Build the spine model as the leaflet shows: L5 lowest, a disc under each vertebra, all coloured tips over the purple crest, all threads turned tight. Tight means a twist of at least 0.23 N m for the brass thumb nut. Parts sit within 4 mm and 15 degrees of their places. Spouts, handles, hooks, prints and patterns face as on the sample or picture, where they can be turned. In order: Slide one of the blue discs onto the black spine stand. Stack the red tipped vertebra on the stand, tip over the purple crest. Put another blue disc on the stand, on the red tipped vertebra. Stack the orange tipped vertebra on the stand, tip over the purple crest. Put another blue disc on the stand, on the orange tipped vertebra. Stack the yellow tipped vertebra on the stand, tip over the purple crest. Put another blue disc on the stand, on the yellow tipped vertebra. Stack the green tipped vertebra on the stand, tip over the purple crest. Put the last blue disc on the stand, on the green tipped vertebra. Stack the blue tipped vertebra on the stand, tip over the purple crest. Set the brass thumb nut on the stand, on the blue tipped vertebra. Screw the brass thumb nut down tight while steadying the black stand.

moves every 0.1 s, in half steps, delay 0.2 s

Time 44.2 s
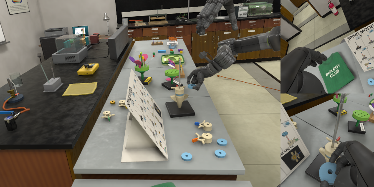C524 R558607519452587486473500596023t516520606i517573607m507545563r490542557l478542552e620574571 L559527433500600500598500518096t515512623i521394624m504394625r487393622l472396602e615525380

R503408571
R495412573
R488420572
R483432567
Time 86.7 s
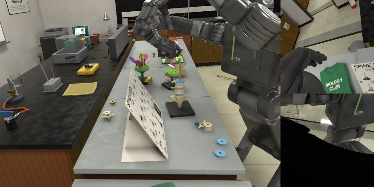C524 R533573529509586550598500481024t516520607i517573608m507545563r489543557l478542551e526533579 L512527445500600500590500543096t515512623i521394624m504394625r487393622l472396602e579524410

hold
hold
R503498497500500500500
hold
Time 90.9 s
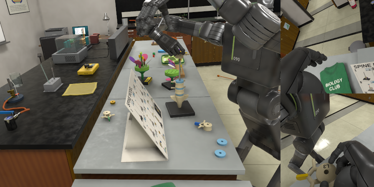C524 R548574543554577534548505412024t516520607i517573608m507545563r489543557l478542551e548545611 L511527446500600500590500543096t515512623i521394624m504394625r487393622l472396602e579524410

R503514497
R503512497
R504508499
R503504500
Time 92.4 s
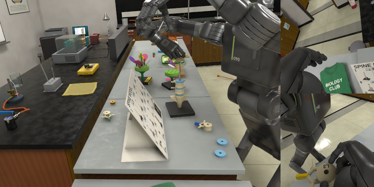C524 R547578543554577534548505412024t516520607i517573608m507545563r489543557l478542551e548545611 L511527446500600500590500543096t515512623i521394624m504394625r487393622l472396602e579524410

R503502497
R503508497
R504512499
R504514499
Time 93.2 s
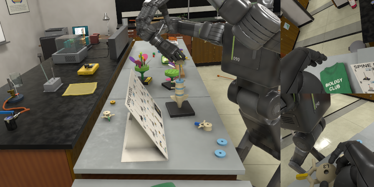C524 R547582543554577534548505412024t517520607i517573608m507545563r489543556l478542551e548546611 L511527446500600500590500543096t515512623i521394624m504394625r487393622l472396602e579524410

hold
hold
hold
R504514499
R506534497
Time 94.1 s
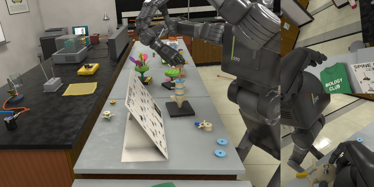C524 R547593543554577534548505412024t518520607i517573607m507545563r490543556l478542551e547548611 L511527446500600500590500543096t515512623i521394624m504394625r487393622l472396602e579524410

R504562499
R504542499
R504520499
R504506499
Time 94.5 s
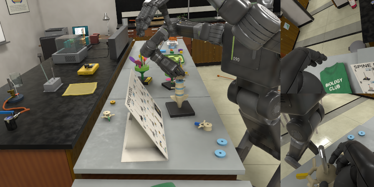C524 R547605543554577534548505412024t517519607i517573607m507545563r490543556l478542551e545550609 L511527446500600500590500543096t515512623i521394624m504394625r487393622l472396602e579524410

hold
hold
Rt500505498i500496499
R504500499t500500501i500499500
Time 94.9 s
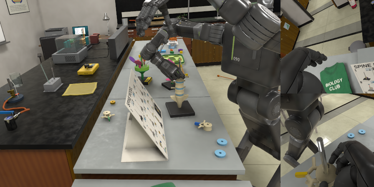C524 R547606543554577534548505412024t517519607i517573607m507545563r490543556l478542551e545550609 L511527446500600500590500543096t515512623i521394624m504394625r487393622l472396602e579524410

R504498499t500499500i500501500
R504496499500502500500t499498500i500502500
R503492500500512500500t498497500i500503500
R503490500500524500500t498497500i500503500
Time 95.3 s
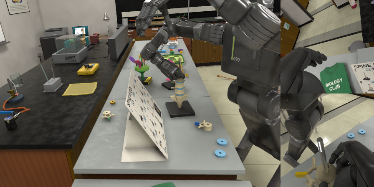C524 R548606543555577533547505412027t517518607i517574607m507545563r490543556l478542551e545550610 L511527446500600500590500543096t515512623i521394624m504394625r487393622l472396602e579524410

R501488501500540500500t500496502i499505503m500499504r500500503l501499503
R504486502500550500500t500497502m500498507r500499504l500499503
R504488502500556500500m500499509r500498507l501498506
R503494500501558501500l500499503
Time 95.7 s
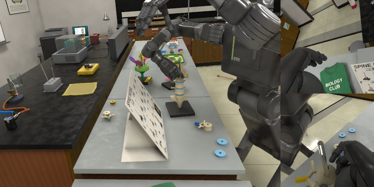C524 R548604542561577519524505403032t516514609i516579609m507543566r490542559l478541553e555553616 L511527446500600500590500543096t515512623i521394624m504394625r487393622l472396602e579524410

R503498500500558500500m500501504r500501503l500500503
R503498500500556500500r500500502l500500502
R503504500500556500500r500500502e588532527
R503510500500554500500m500500501r500499502l501500501
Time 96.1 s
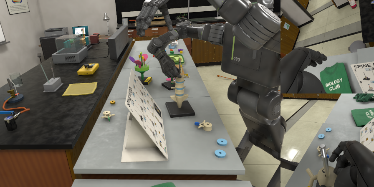C524 R548604542564577494484505401033t515513609i516579610m507544573r490541564l478540557e571557624 L512527446500600500590500543096t515512623i521394624m504394625r487393622l472396602e579524410

R503512500500546500500l501500501
R503510500500534500500
R501506499500518500500
Rl500499501
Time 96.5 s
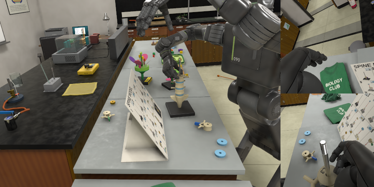C524 R548606541559577474453505412033t515513609i516579610m507543574r490540566l479540559e586562628 L512527446500600500590500543096t515512623i521394624m504394625r487393622l472396602e579524410

hold
Rm499500501
hold
Rt501506497i501496498m500500501
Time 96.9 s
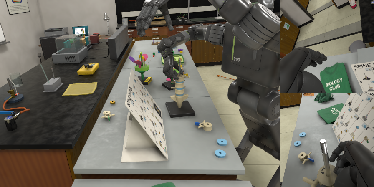C524 R548606541558577472451505413033t516513609i516579610m506543573r490540566l478539560e587562628 L512527446500600500590500543096t515512623i521394624m504394625r487393622l472396602e579524410

R501500499501500499500
Ri500496498
R501500499500498500500t499498501i500496500
Ri500495500
Rt499498501i501495500
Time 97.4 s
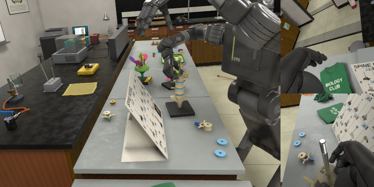C524 R548606541558577472450505413027t517517607i516575608m506544574r490540566l478539560e587562628 L512527446500600500590500543096t515512623i521394624m504394625r487393622l472396602e579524410

Ri501495500
Ri500497500
Rt500503500i500498499m500501500l501500499
Rt501507499i501495497m500500497r500500497l501501498
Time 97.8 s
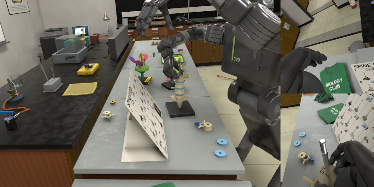C524 R548606541557577472451505413026t516515608i517569608m506543574r490540566l478539560e587562628 L512527446500600500590500543096t515512623i521394624m504394625r487393622l472396602e579524410

R501500499500492500500t500509499i501492497l501500497
R501500499500482500500i501492497m500500497r500500497l501500497
R502500496500468500500t500509497i502490497m500500497r500500497l501500497
R502500496500454500500m500500497r500500497
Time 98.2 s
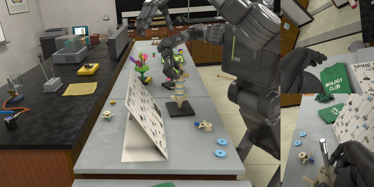C524 R548606541558577474454505411024t516517608i517569607m506543571r490540563l479539557e585561628 L512527446500600500590500543096t515512623i521394624m504394625r487393622l472396602e579524410

R500500497500446500500m500500497r500500497l500500498
R500500497500444500500m500500497r500501497l500500498
R502498496500444500500m500500497l500501498
R502498496501442501500
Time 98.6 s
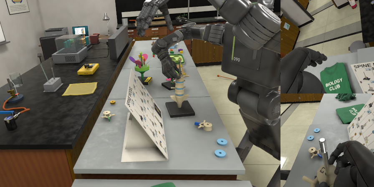C524 R548606542564577493483505402024t517518608i518570608m506544567r490540560l479539554e569557624 L512527446500600500590500543096t515512623i521394624m504394625r487393622l472396602e579524410

R503500494501442501500t499508497m500501498r500501498l500501499
R503500497500444500500t499507497m500501498l500501499e424472451
R503500497500450500500t499508497r500501498l500501499
R501500499500460500500l500501499
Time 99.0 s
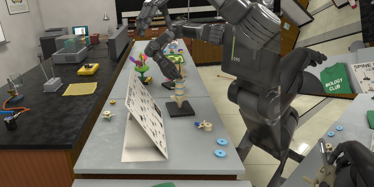C524 R548606542560577521527505404024t517518608i518570608m506545564r490542557l479541552e553552615 L512527446500600500590500543096t515512623i521394624m504394625r487393622l472396602e579524410

R501500499500476500500t499507497r500501499
R501498499500490500500t499508497
hold
hold
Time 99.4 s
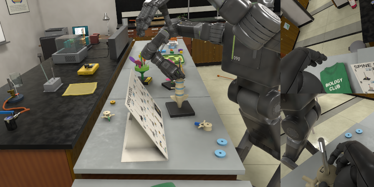C524 R548606543555577532545505411024t517518608i518570608m506545563r490542556l478542551e546550610 L511527446500600500590500543096t515512623i521394624m504394625r487393622l472396602e579524410

hold
Rt498506498i500491497
Rt499502499i500497499
R501496499t500499500i500501500
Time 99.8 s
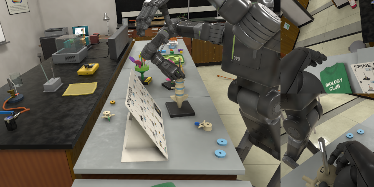C524 R548606543555577532546505411024t517519608i518570608m506545563r490543556l478542551e546550610 L512527446500600500590500543096t515512623i521394624m504394625r487393622l472396602e579524410

R499492499t500498500
R496484496t498498500i500502500
R489474491t499497500i500502500
R470466476t499495502i499507500m500499503r500499502l500499501e475480476
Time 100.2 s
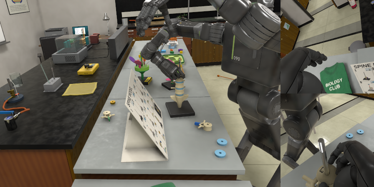C524 R547605543555577532546505411026t517517608i518572608m506545563r490543556l478542551e546550610 L511527446500600500590500543096t515512623i521394624m504394625r487393622l472396602e579524409

R453466462t499495503i498508502m500500506r500497503l501497503e456472456
R467488435501496501500t499498501m500500506r500498506l501498505
R496518414500494503500t500501500m500500506r500499504l500499503
R523536402497492503500m500499505r500500503l500500502
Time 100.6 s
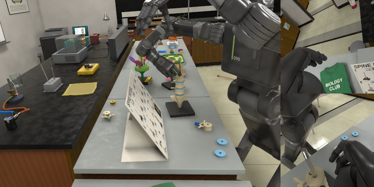C524 R540600535555577533546505411035t515512610i516580610m506544568r490540560l479539554e539545603 L511527446500600500590500543096t515512623i521394624m504394625r487393622l472396602e579524410

R536542404496492504500r500500502l500501503e447504426
R541544407496492504500m500500502r500500502e453502426
R543546408496492504500r500500502l500500502e455508419
R541546407496492504500r500500502l500500501e458520414
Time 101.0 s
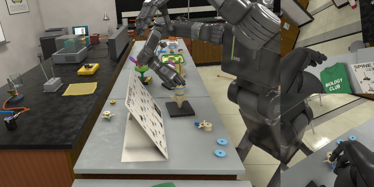C524 R545609516551579535552505414034t516513610i516581610m506543573r490540563l478540558e527545587 L511527446500600500590500543096t515512623i521394624m504394625r487393622l472396602e579524410

R540546405494492505500e462520407
R541546407494490505500r500500502l501500501e468524404
R543546408493490504500l501499501e474526401
R543544405493490504500
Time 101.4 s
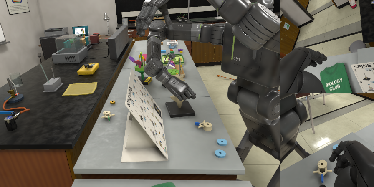C524 R553619497546581536557504418034t516513610i516581610m506544574r490540565l478540559e520549568 L511527446500600500590500543096t515512623i521394624m504394625r487393622l472396602e579525410

R541544407494490505500
R541546407496490504500
R539544407494490503500e504536395
R540544408494492503500e512538396
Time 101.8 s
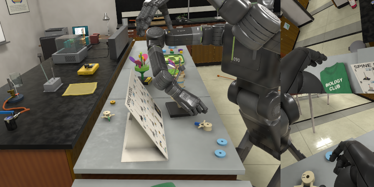C524 R561628478541583537563502423034t516513610i516581610m506544574r490540566l479539560e517556546 L511527446500600500590500543096t515512623i521394624m504394625r487393622l472396602e579524410

R541544407493492504500e519538397
R541546407493492504500e527554406
R539546409496492504500e536564412
R534548419496494504500e540558419
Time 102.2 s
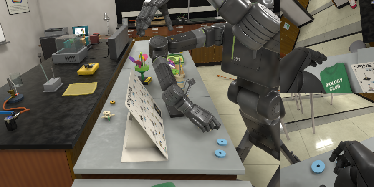C524 R568638458538585536568501427034t516513610i516581610m506544574r490540566l479539560e521565526 L511527445500600500590500543096t515512623i521394624m504394625r487393622l472396602e579524410

R528552430497496503500e542550428
R517544451e534538449
R511532471499498501500e525528468
R506518489e513516485
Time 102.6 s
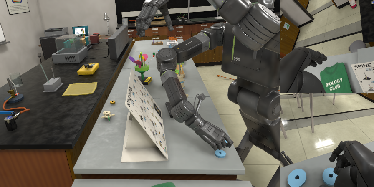C524 R574648444536586536571501429034t516513610i516581610m506544574r490540566l479539560e529575511 L512527445500600500590500543096t515512623i521394624m504394625r487393622l472396602e579524410

Re504504496
hold
hold
hold
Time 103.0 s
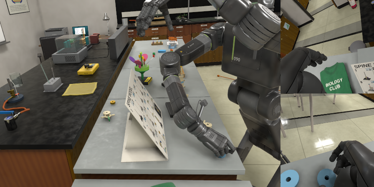C524 R575650442535586536571501430034t516513610i516581610m506544574r490540566l479539560e531577509 L512527445500600500590500543096t515512623i521394624m504394625r487393622l472396602e579524410

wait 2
R500498503
hold
R500498503
hold
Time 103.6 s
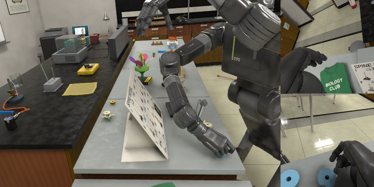C524 R574650442535587536571501430034t516513610i516581610m506544574r490540566l479539560e530577509 L512527445500600500590500543096t515512623i521394624m504394625r487393622l472396602e579524410

hold
R501512501
R503526503
R503534503
R501530501
R501518501
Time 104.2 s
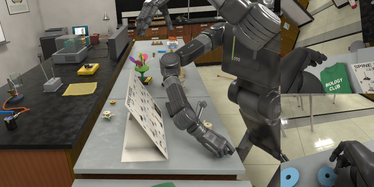C524 R574654443535586536571500430034t516513610i516581610m506544574r490540566l479539560e532580509 L512527445500600500590500543096t515512623i521394624m504394625r487393622l472396602e579524410

R501506501
hold
hold
R501502501500502500500t500505496i500495497
R501504501
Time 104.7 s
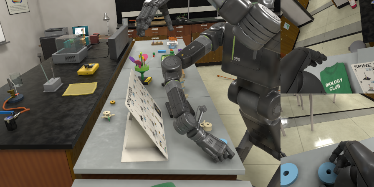C524 R574657443535586536571501430034t516513610i516581610m506544574r490540566l479539560e533582509 L512527445500600500590500543096t515512623i521394624m504394625r487393622l472396602e579524410

Ri501496498
Rt501505500i501496500
Rt501504500i501495500
Ri501495500
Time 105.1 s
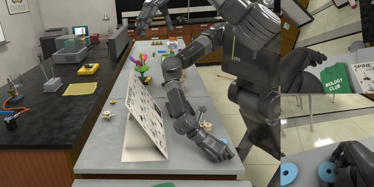C524 R574658443535586536571500429025t516519606i516575608m506544574r490540566l479539560e533583509 L512527445500600500590500543096t515512623i521394624m504394625r487393622l472396602e579524410

Rt500500499i500498499r500500499
R501496501t499503499i500496498m500500498r500500498l500501498
R501484501t500506498i501494497m500500497r500500497l500500497
R501466504t500506499i501494498m500500497r500500497l501500497e487474504
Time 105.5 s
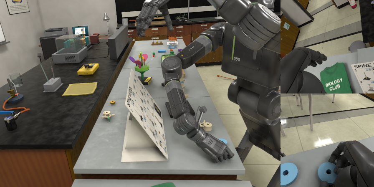C524 R574658443535586536571501429024t516520606i517573608m506544573r491540565l479539559e533583509 L512527445500600500590500543096t515512623i521394624m504394625r487393622l472396602e579524410

R497442514t501507499i501493498m500500497r500500497l501500497e474456519
R491424528500504500500m500500497r500500497e462446538
R484420550499510499500t501508498m500500497r500500497l500500498e452442566
R476424571500516500500m500500497r499500497l500500498e450438590
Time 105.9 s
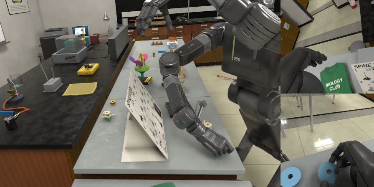C524 R573648445535587535570501429023t517520607i517572607m506544569r491540562l479539555e528575513 L512527445500600500590500543096t515512623i521394624m504394625r487393622l472396602e579524410

R470430585500518500500e455440607
R470432591500520500500t500507498i501492498m500500497r500501498l500501498e465444615
R471434590501520499500e476446618
R470434588501522499500e487448618
